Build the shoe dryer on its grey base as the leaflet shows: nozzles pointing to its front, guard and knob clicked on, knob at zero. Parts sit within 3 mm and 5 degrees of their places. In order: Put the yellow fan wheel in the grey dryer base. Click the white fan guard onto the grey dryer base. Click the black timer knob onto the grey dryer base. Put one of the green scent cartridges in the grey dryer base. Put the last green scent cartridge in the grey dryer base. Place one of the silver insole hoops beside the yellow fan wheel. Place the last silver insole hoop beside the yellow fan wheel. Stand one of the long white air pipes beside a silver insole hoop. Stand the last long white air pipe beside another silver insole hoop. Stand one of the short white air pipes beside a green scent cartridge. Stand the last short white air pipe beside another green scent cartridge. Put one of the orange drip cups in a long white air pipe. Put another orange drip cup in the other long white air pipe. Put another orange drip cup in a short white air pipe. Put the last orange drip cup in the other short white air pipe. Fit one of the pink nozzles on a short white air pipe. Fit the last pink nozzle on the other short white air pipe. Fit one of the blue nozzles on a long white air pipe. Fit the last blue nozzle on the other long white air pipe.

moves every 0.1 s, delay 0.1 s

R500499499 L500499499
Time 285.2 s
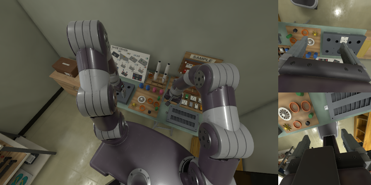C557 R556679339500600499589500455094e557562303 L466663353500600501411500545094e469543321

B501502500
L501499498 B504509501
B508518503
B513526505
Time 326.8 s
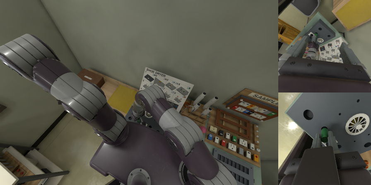C557 R501716324500600500580500560023e515593304 L429656331544590506486500599094e436546307

R500501500
R500501500
R500502499
R500504499
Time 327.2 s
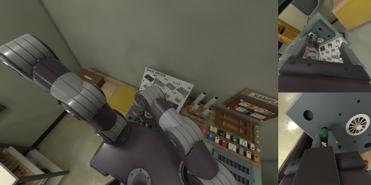C557 R501717324500600500580500559023e515594304 L429656331544590506486500599094e436546307

R501505499
R501505499
R501505500
R501505500
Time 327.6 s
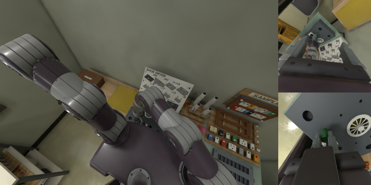C557 R501720324500600500580500560023e514596304 L429656331544590506486500599094e436546307

R501505499
R501505499
R500505500
R500505500
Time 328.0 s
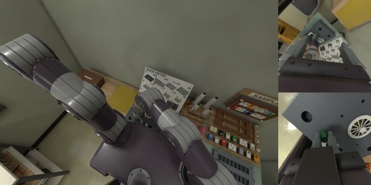C557 R501722324500600500580500559023e514598305 L429656331544590506486500599094e436546307

R501504499
R501504499
R501505500
R501505500
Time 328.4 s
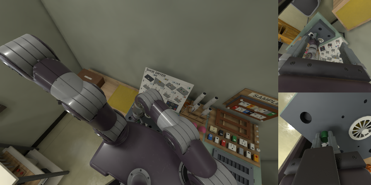C557 R501725324500600500580500560023e514601305 L429656331544590506486500599094e436546307

R501505500
R501505499
R500504500
hold
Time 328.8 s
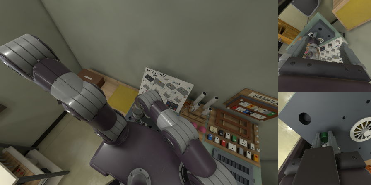C557 R501727324500600500580500559023e514603305 L429656331544590506486500599094e436546307

hold
hold
R501500500500500500500
hold
hold
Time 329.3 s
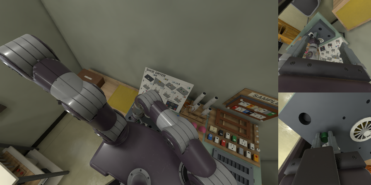C557 R500726324501600500580500559023e514603305 L429656331544590506486500599094e436546307

hold
R501499499
hold
hold
hold
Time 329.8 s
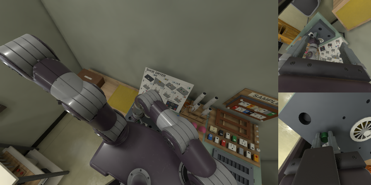C557 R501726324500600500580500559023e514603305 L429656331544590506486500599094e436546307

R501499500500500500526
hold
hold
hold
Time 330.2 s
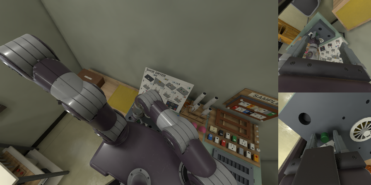C557 R501726324501600500580500559049e514603305 L429656331544590506486500599094e437546307

hold
hold
R502490498
R506480496501500501500
R516477491500502501500
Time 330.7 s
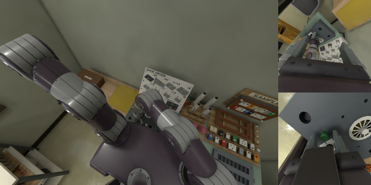C557 R501723324500600500580500559049e514601305 L429656331544590506486500599094e437546307

R527481485500505500497
R538489480500507500500
R546496476499509500500
R549500474499511500500
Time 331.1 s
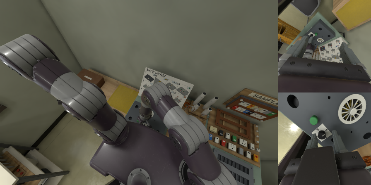C557 R515717317500600501585500552046e520591306 L429656331544590506486500599094e437546307

R549501474500512500500
R550501473500514500500
R550502474500516499500
R548502474499517499500
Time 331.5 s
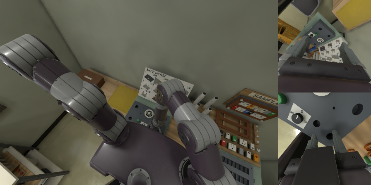C557 R536717305499600500594501535046e533590309 L429656331544590506486500599094e436546307

R546501476500518499500
R543501477500519499500
R539502479500519499500
R536502481500519499500
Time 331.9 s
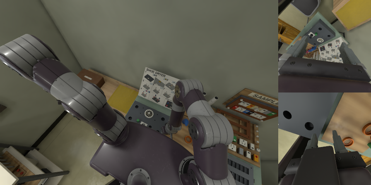C557 R554717295499600500600501508046e552592313 L429656331544590506486500599094e436546307

R534501482500519499500
R533501483500519499500
R531501484499519499500
R529501484499519499500
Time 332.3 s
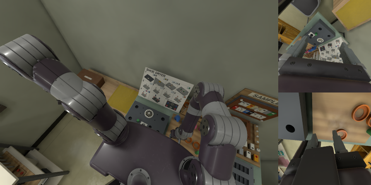C557 R568718288499600501598501479046e572595311 L429656331544590506486500599094e436546307

R529501484500519499500
R529501485500519499500
R529501485499519499500
R528501485499519499500
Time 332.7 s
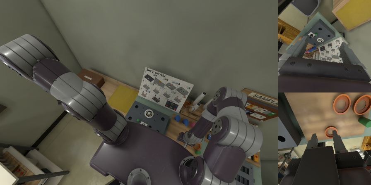C557 R580718281499600500588501452046e591596304 L429656331544590506486500599094e436546307

R528501485500519499500
R530501484500519499500
R531501483499518499500
R532501483499519499500
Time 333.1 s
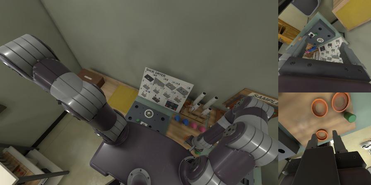C557 R592718275499600501571501429046e607596292 L429656331544590506486500599094e435546307

R533501483500519499500
R533503483500517500500
R531506483499515500500
R523511488499511499500
